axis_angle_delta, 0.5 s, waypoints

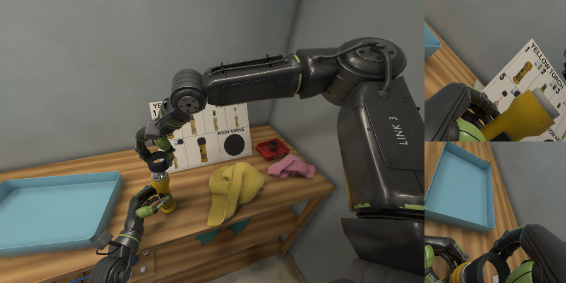R 460 -19 235, 0 -1 -100, 66 75 -1, 50, tips 15 14 124, 24 79 125, 6 79 125, -10 43 56, -22 41 51. L 460 -5 94, 36 -93 0, -93 -36 0, 34, tips 16 -22 124, 21 -71 125, 4 -71 125, -13 -71 122, -27 -67 109. Base. Head -22 38. Camera 102 -32 553, 73 -30 -62, -37 -93 0

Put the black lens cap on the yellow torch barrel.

right position: 0.2 0.9 -0.1; rotation: 0.26 -0.12 0.96 1.6; gripper: 3.5; thumb: 0.3 3.2 -0.8; index: -0.2 -1.7 -0.3; middle: 0.0 -1.7 -0.4; ring: 0.0 -0.1 0.0; little: 0.0 0.0 0.0
left position: 0.0 0.0 0.0; rotation: -0.11 0.99 0.02 0.2; gripper: 1.9; thumb: 0.2 -4.0 -1.6; index: -0.1 2.3 -0.7; middle: 0.0 1.3 -0.4; ring: 0.0 0.7 -0.2; little: -0.1 0.1 0.0
base: 0.0 0.0 0.0
